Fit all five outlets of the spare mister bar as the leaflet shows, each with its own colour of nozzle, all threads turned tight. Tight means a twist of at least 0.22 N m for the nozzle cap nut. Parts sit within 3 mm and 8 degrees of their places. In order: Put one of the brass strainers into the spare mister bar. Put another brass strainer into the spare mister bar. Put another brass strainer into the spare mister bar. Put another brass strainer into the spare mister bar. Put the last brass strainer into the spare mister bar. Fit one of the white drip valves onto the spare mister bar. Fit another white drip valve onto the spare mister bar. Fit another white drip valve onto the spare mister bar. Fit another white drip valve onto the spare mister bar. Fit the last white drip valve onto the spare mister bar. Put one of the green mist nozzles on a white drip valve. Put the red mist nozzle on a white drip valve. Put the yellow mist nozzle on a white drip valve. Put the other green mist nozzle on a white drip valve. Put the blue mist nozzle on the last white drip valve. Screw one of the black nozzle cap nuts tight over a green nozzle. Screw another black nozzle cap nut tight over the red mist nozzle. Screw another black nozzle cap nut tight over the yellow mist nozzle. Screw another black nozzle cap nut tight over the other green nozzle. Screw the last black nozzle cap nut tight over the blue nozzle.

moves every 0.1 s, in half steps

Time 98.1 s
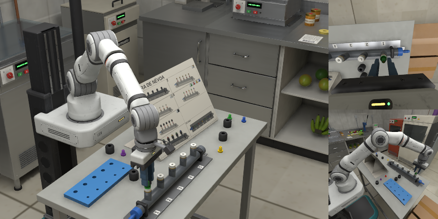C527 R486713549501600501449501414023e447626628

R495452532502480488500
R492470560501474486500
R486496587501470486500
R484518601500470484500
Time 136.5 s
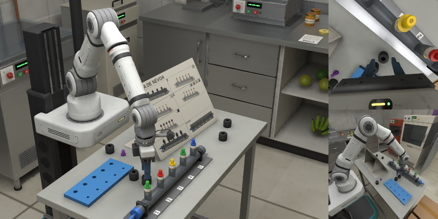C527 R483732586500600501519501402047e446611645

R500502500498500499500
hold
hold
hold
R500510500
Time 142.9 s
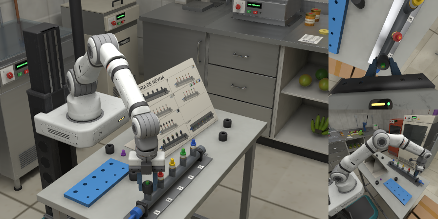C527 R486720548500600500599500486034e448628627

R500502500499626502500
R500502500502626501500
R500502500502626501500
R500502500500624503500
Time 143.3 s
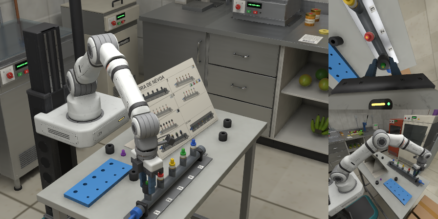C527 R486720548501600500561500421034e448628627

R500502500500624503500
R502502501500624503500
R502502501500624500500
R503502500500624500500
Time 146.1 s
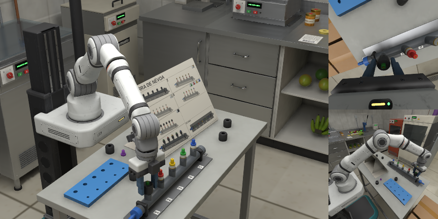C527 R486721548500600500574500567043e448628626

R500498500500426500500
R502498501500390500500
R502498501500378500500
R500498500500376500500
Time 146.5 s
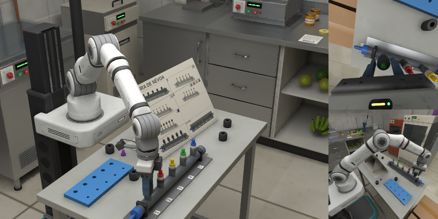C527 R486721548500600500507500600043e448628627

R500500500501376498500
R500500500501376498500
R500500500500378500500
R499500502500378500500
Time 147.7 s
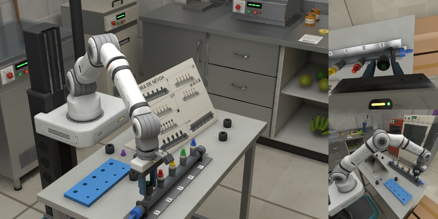C527 R486721548500600500449500414043e448628627

R500500500501378498500
R500500500500376500500
R500500500500376500500
R499498502500388500500
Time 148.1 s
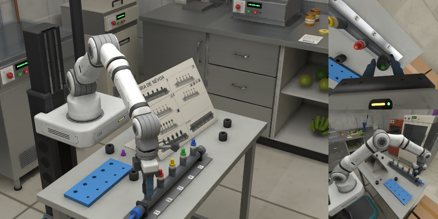C527 R486721548500600500534500406043e448628627

R498500499500408500500
R500500500500438500485
R500500500500472500500
hold
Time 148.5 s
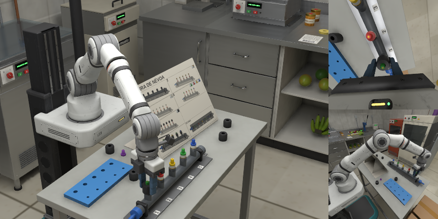C527 R486721548500600500566500425040e448628627

hold
hold
hold
R500498500500526500500
R500498500500574500490
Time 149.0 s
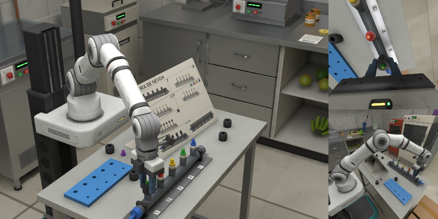C527 R486721548500600500561500421035e448628627

R500498500500610500500
R500500500500622500500
R500500500499624502500
R500500500499624502500
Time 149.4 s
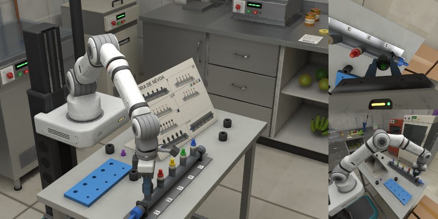C527 R486721549500600500482500402034e448628627

R501500498499624502500
R501500498500624500500
R501500498499624502500
R501500498499624502500
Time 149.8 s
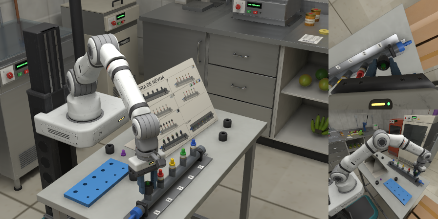C527 R486721549500600500412500452034e448628627

R501498498499624502500
R501498498499624502500
R501498498499622502500
R501498498499622502500
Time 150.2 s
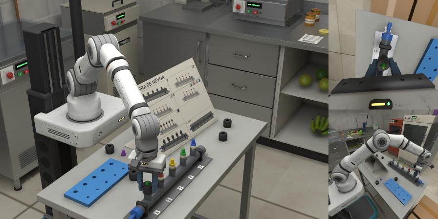C527 R486721549500600501407500538034e448628626

R501498498499624502500
R501498498499624502500
R501498498499624502500
R500498497500624503500
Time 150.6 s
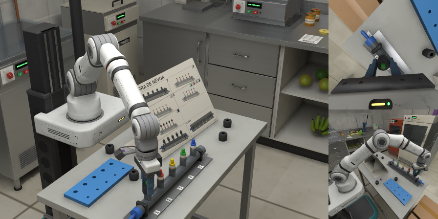C527 R486721548501600500471500596034e448628627

R500498497500624503500
R500498497499624502500
R500498497500612500500
R500498497500592500500
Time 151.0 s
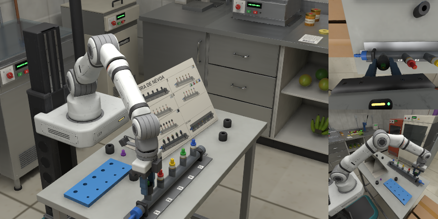C527 R486721549500600500554500584034e448628626

R500498497499562502500
hold
R500498497500506500500
hold
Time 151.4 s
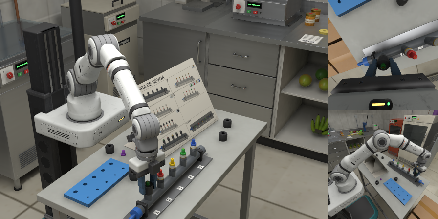C527 R486721549500600500575500566034e448629626

hold
R500500500500500500500
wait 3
R500500500500500500510
R500500500500500500509
hold
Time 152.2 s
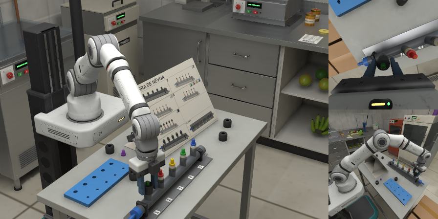C527 R486721548500600500576500566044e448628626

hold
R500500500500480500500
R498498499500436500500
R498498499500396500500
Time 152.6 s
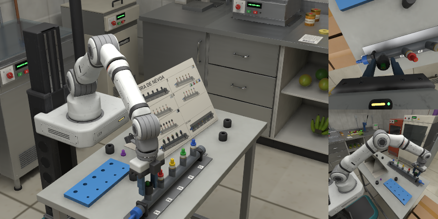C527 R486721548500600500568500573043e448629626

R500498500500380500500
R500500500501376498500
R500500500501376498500
R500500500501376498500
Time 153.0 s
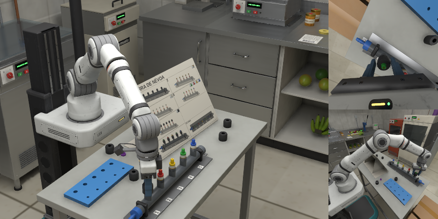C527 R486721548500600500478500598043e448629626

R502498501500376500500
R502500501500376500500
R500500500501376498500
R500500500501376498500
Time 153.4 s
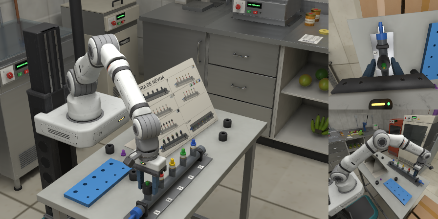C527 R487721548500600500410500544043e448629626

R500498500500378500500
R499500502500378500500
R499500502501376498500
R500500500501376498500
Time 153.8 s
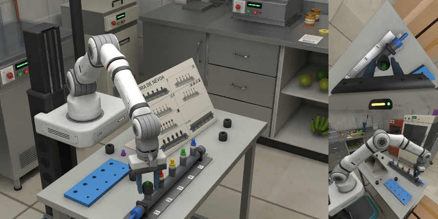C527 R486721548500600500409500458043e448628627

R500498500500376500500
R500498500500376500500
R499500502500376500500
R497500500500376500500
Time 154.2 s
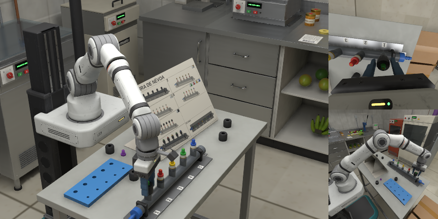C527 R486721548500600500476500403043e448628627

R500500500501376498500
R500498500501386498500
R498500499500406500500
R497500500500432500485
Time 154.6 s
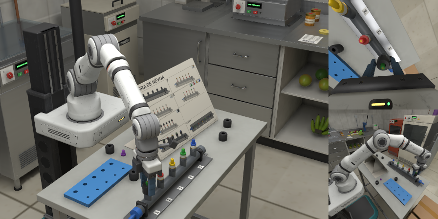C527 R486721548500600500547500412043e448628627

R500500500500464500500
hold
hold
hold
hold
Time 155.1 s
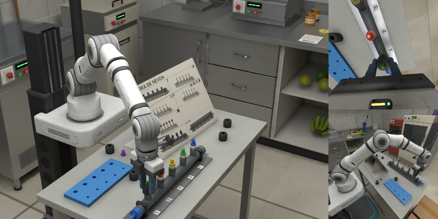C527 R486721548500600500566500425035e448629626

R500498500500520500490
R502498501500564500500
R502500501500604500500
R502500501499622502500
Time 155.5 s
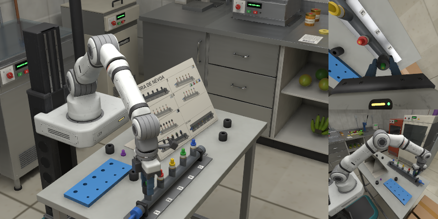C527 R486721548500600500531500405034e448628626

R503500500499624502500
R503500500499624502500
R503500500500624500500
R503500500500624500500
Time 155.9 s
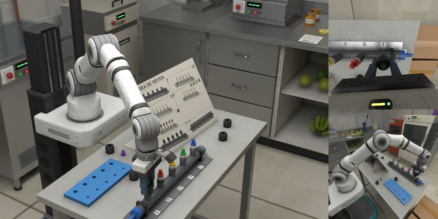C527 R486721549500600500445500416034e448628626

R501500498499624502500
R501500498499624502500
R501500498499624502500
R501500498499624502500
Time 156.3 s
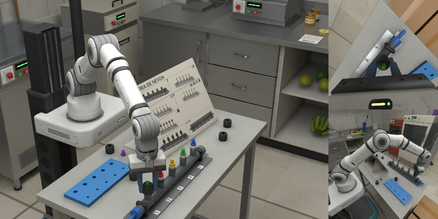C527 R486721549500600501401500490034e448629626

R501500498499624502500
R500500497499624502500
R500500497499624502500
R500498497499624502500
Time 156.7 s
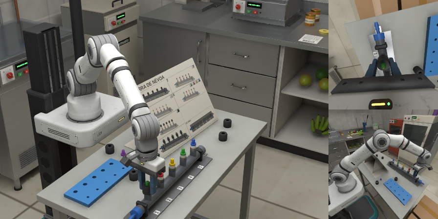C527 R486722549501600501429500571034e448628626

R500498497500624503500
R500500497500624503500
R500500497500624503500
R498500499500624503500
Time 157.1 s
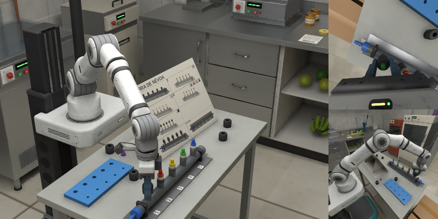C527 R486722548501600500511500599034e448628626

R498498499500616503500
R498498499499596502500
R498498499500568500500
R498498499500536500500
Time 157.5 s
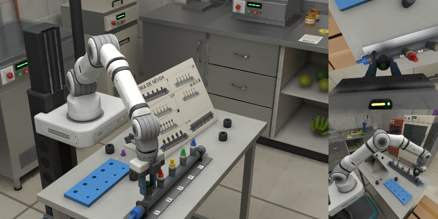C527 R486722548500600500572500570034e448629626

hold
hold
R498498499500500500510
R498498499500500500509
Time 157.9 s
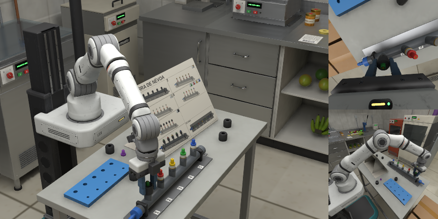C527 R486722548500600500576500565034e448629626

hold
hold
R500500500500496500500
R502500501500460500500
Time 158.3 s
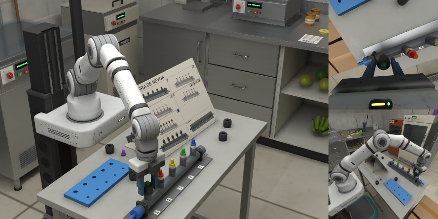C527 R486721548500600500575500566043e448629626

R500500500500412500500
R500500500500384500500
R500500500500376500500
R502500501501376498500
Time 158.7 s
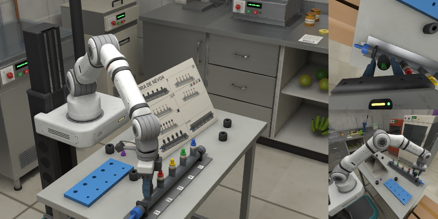C527 R486722548500600500500500600043e448629626

R500500503501376498500
R499500502500376500500
R500500500500376500500
R500498500500376500500
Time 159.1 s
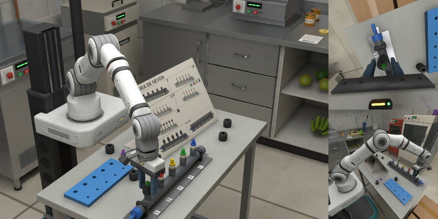C527 R486722548500600500429500571043e448629627

R500500500501378498500
R500498500501378498500
R500500500500376500500
R499500502500376500500
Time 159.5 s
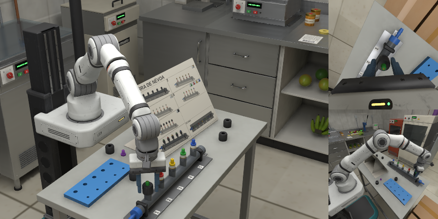C527 R486722548500600500402500479043e448629626

R499500502500376500500
R500498500500376500500
R500500500500376500500
R500500500500376500500
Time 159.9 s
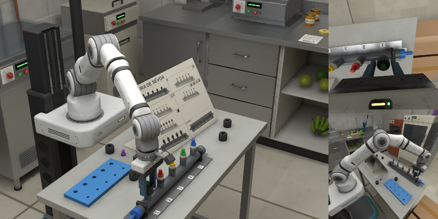C527 R486722548500600500455500411043e448628627

R499500502501378498500
R497498500501378498500
R498498499500378500500
R500500500500392500500
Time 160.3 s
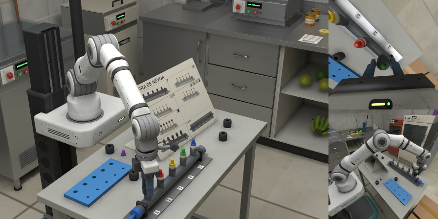C527 R486721548500600500540500408043e448628626

R502500501500416500482
R500500500500450500500
R500498500500480500500
R500500500
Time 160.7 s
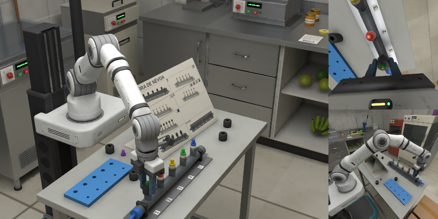C527 R486722549500600500566500425034e448629626

hold
hold
R500500500500548500500
R500500500500598500500
R500500500499620502500
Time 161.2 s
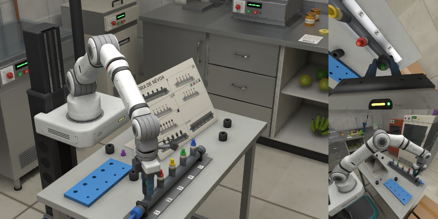C527 R486722549500600500527500404034e448629626

R500500500499622502500
R500500500499622502500
R500500500500622500500
R500500500500622500500
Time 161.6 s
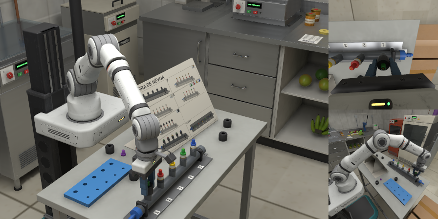C527 R486722549500600500443500418034e448628626

R501500498499622502500
R501500498499622502500
R501500498499622502500
R501500498499622502500
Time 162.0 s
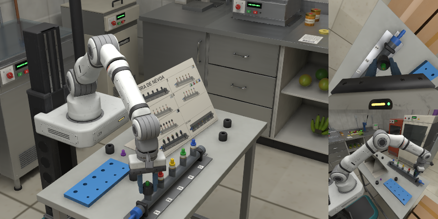C527 R486722548500600500400500491034e448629626

R501500498499622502500
R501500498499622502500
R501500498499622502500
R501500498499622502500
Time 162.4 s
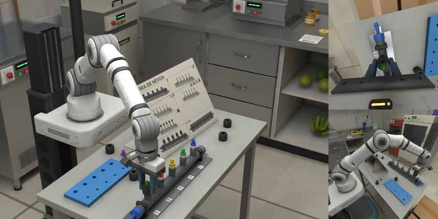C527 R486722548500600500430500571034e448629626

R501500498499616502500
R501500498499586502500
R501500498499552502500
R501500498500534500500
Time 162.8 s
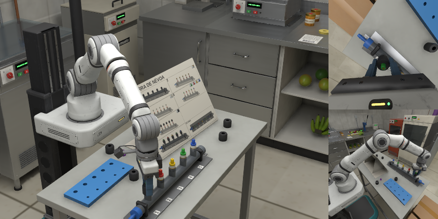C527 R486722548500600500477500597034e448629626

R501500498500530500500
R501500498500530500500
R501500498500530500500
R500500497500530500500
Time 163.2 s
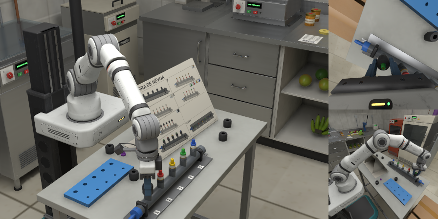C527 R486722549500600500498500600034e448629626

R500500497500530500500
R500500497500532500500
R500500497500530500500
R501500498500524500500
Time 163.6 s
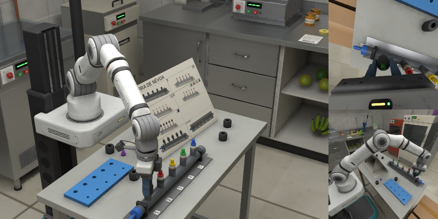C527 R486722548500600500517500599034e448629626

R501500498500516500500
R500500497500512500500
R500500497500512500500
R500500500500500500500
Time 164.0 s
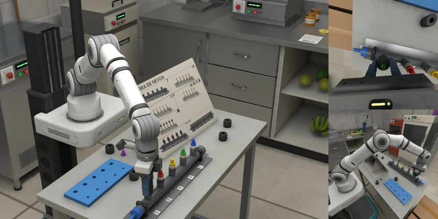C527 R486722548500600500526500597034e448629626

hold
hold
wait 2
R500500500500498500513
hold
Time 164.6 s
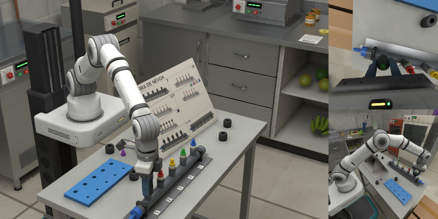C527 R486722548500600500524500597035e448629626

hold
hold
hold
hold
R500494500
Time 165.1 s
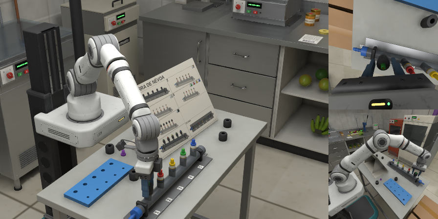C527 R486722548500600500524500597047e448629626

R500484500500498500500
R500470500500490500500
R500460500500478500500
R499454502500456500500
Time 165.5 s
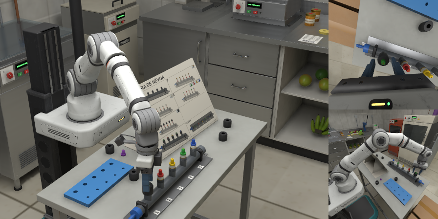C527 R486715548500600500512500599047e447627628

R498456506500434500500
R493468518500416500500
R490484531501406498500
R485502547501402498500
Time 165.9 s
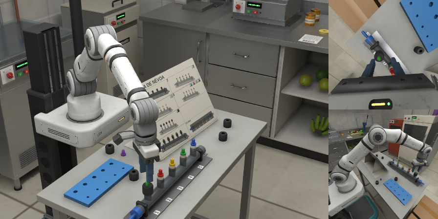C527 R485710553501600500453500588047e446622631

R480512559500400500500
R478518568500400500500
R477520569500400500500
R477522569502400501500
